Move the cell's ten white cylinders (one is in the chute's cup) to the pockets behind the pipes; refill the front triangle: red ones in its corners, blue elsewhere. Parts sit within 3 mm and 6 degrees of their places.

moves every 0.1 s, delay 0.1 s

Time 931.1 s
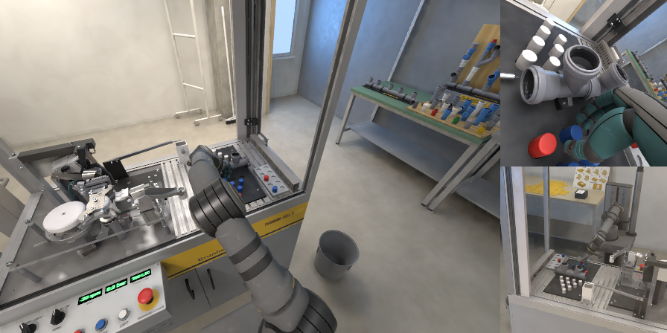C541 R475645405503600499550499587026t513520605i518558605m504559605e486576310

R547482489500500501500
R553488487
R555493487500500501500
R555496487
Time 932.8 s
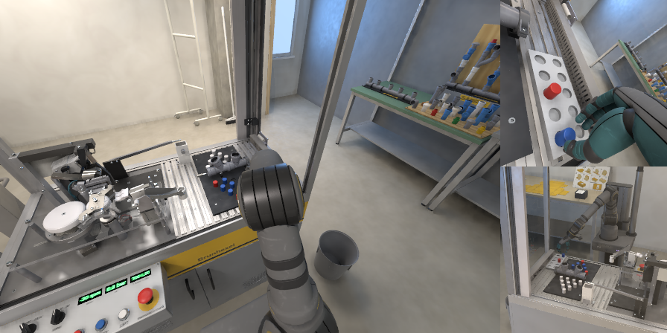C541 R524645393500600500550500587026t513520605i517558605m504559605e506559302

R500512500t500503500i500498500m500497500
R500507500t500505500i500496500m500495500
R500505500t500505500i500496500m500495500
Rt500501500i501500500m500499500
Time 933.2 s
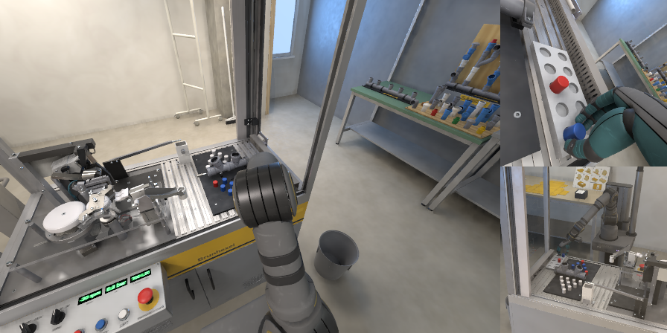C541 R524650393500600500550500587020t513523605i517556605m504555605e505560304

Rt500505499i500497499m500498499
Rt500507498i500496499m500498499
R500498501
R500492501
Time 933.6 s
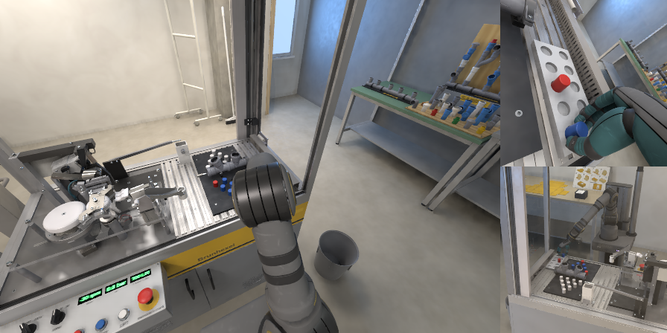C541 R524650393500600500550500587015t513526604i518554605m504553605e505560304

R499484501i500496499
R490477505499501501500t501504499
R479473510498502502500m500498499
R465473515496502502500
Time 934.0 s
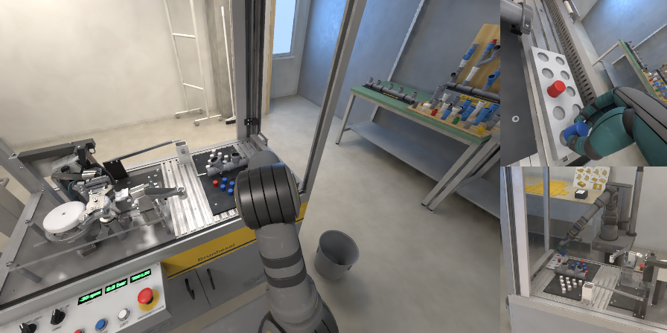C541 R522644394500600499550501586015t513526604i518554605m504553605e506559302

R456476519496502502500
R450483521496502503500
R449490522496503503500
R448499522496503503500
